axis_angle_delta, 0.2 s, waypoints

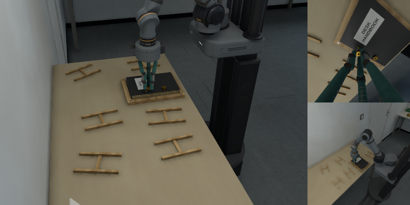R 431 225 69, 0 0 -100, -28 -96 1, 16. Base. Camera 686 1379 814, -19 -79 -58, -97 24 0

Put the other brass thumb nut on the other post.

position: 0.1 -0.1 -0.1; rotation: -0.20 -0.16 -0.97 0.1; gripper: 0.7
